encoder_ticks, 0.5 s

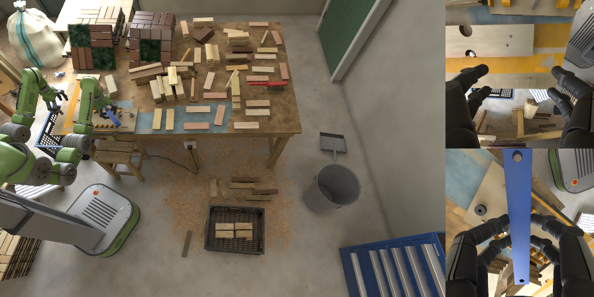R joints -23 16 49 48 118 150 -17, 552 2 898, 0 0 -100, -92 38 0, 23, tips 18 -19 145, 18 20 146, -18 21 146, -18 -19 145. L joints 16 -20 75 62 110 160 123, 456 307 886, 0 0 -100, -87 -49 0, 89, tips 19 53 146, 18 -53 147, -18 -53 147, -18 52 146. Torso joints 671. Base. Camera 127 -971 2091, 40 20 -89, 47 -88 2
1787,2234,2610,2596,3389,3757,1858,23,18,-19,145,18,20,146,-18,21,146,-18,-19,145,2233,1822,2900,2753,3294,3868,3445,89,19,53,146,18,-53,147,-18,-53,147,-18,52,146,671,0,0,2048

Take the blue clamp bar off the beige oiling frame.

1847,2252,2483,2705,3384,3765,2202,9,18,5,134,18,-16,127,-18,-15,127,-18,16,127,2233,1822,2900,2753,3294,3868,3444,90,19,53,146,18,-53,146,-18,-53,146,-18,53,146,671,0,0,2048
